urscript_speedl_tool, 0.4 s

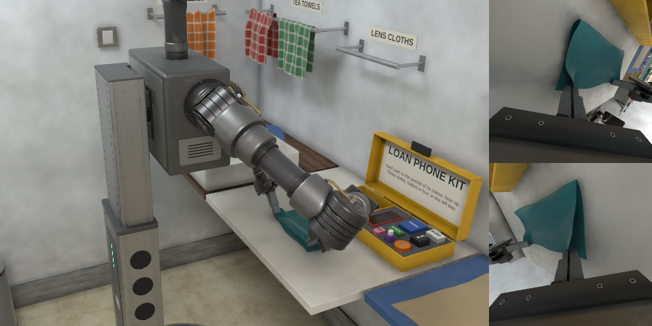R 206 842 1374, -30 74 60, 32 67 -66, 2. L 112 842 1569, 30 74 -60, 33 -67 -67, 2. Base. Camera 1648, 0 39 92, 100 -1 0

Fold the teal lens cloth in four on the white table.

speedl(in_tool([0.000, 0.001, 0.001, 0.01, 0.00, 0.00]), a=5) # right
rq_move(218) # right
speedl(in_tool([0.000, 0.000, 0.001, -0.01, 0.00, 0.00]), a=5) # left
rq_move(218) # left
set_base([0.000, 0.000, 0.000])
